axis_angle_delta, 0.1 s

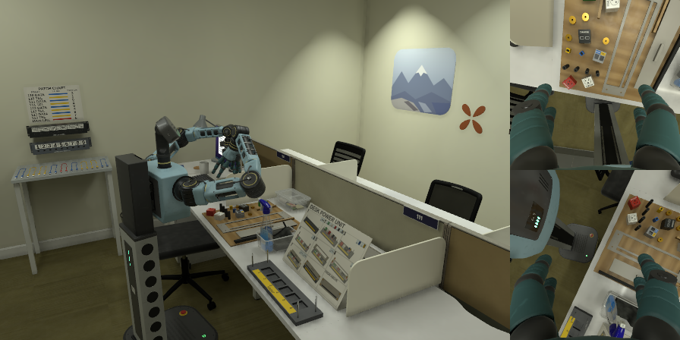R 317 -125 1132, -17 38 -91, 97 24 -8, 112, tips 19 -66 131, 19 66 131, -19 66 131, -19 -66 131. L 493 104 1060, 0 0 -100, 0 -100 0, 112, tips 19 66 131, 19 -66 131, -19 -66 131, -19 66 131. Base. Camera -640 -1666 1672, 57 77 -28, 80 -60 -2

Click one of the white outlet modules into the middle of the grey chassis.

right position: -1.0 3.4 -0.3; rotation: -0.93 -0.30 -0.23 13.2; middle: 0.0 0.0 0.0; ring: 0.0 0.0 0.0
left position: 0.0 0.0 0.0; rotation: -0.67 -0.74 0.01 0.1
base: 0.0 0.0 0.0
